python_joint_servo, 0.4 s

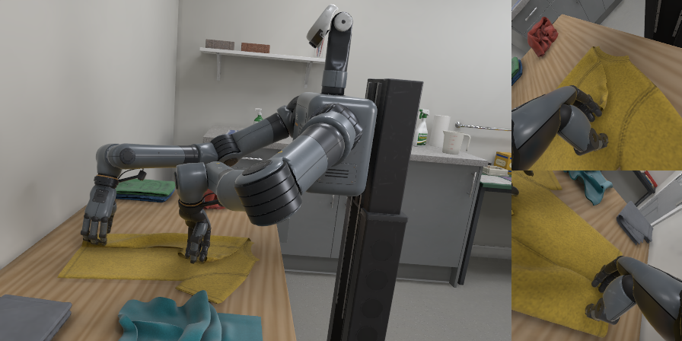R joints 58 6 -40 53 54 -76 -49, 650 32 817, 9 -27 -96, 4 96 -27, 33, tips 17 22 124, 26 72 125, 6 72 125, -15 72 121. L joints 42 67 -66 134 70 -66 -27, 378 125 816, 6 33 -94, 17 93 33, 33, tips 17 -22 123, 26 -72 125, 6 -72 125, -15 -72 121. Torso joints 635. Base. Camera 277 1073 1277, -4 -97 -22, -100 2 9
right.servo_j([1.017, 0.107, -0.694, 0.932, 0.946, -1.326, -0.862])
right.gripper.move(0.033)
right.move_thumb(0.017, 0.022, 0.124)
right.move_index(0.026, 0.072, 0.125)
right.move_middle(0.006, 0.072, 0.125)
right.move_ring(-0.015, 0.072, 0.121)
left.servo_j([0.729, 1.164, -1.158, 2.339, 1.224, -1.159, -0.467])
left.gripper.move(0.033)
left.move_thumb(0.017, -0.022, 0.123)
left.move_index(0.026, -0.072, 0.125)
left.move_middle(0.006, -0.072, 0.125)
left.move_ring(-0.015, -0.072, 0.121)
torso.move(0.635)
base.move(0.000, 0.000, 0.000)

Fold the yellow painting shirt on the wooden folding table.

right.servo_j([1.010, 0.060, -0.688, 0.981, 0.895, -1.235, -0.773])
right.gripper.move(0.034)
right.move_ring(-0.015, 0.073, 0.121)
left.servo_j([0.645, 1.391, -1.039, 2.416, 1.409, -1.012, -0.580])
left.move_index(0.026, -0.072, 0.124)
left.move_ring(-0.015, -0.072, 0.120)
